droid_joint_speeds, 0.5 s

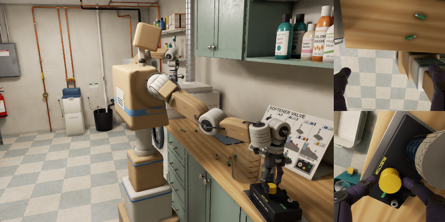R joints 41 50 54 36 -61 -102 -20, 293 -712 104, 0 0 -100, 98 22 0, 40, tips 0 -29 146, 0 28 146. L joints 132 48 -122 106 -84 26 -129, 365 368 275, 0 0 -100, 0 -100 0, 126, tips 0 75 146, 0 -74 147. Torso joints 618. Base. Camera -390 -1352 642, 36 90 -26, 92 -38 -2

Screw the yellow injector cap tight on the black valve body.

[0.00, 0.00, 0.01, 0.00, -0.01, -0.01, 0.00, 0.77, 0.000, 0.011, 0.000, 0.000, -0.010, 0.000, 0.00, 0.00, 0.00, 0.00, 0.00, 0.00, 0.00, 0.00, 0.000, 0.000, 0.000, 0.000, 0.000, 0.000, 0.000, 0.000, 0.000, 0.000]
